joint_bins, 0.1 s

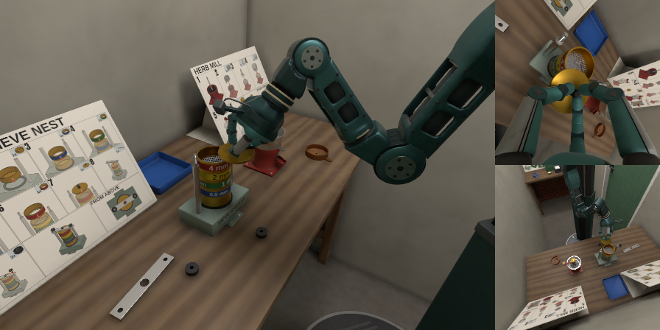R joints -61 13 126 21 -106 94, 302 377 230, 54 29 -79, 75 -59 30, 10, tips 0 -14 152, 9 5 150, -13 8 152. Torso joints 731. Base. Camera -283 537 577, 79 -26 -55, -28 -96 3

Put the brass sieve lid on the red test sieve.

129 131 124 128 128 127 0 128 128 128 128 128 128 128 128 128 128 128 128 128
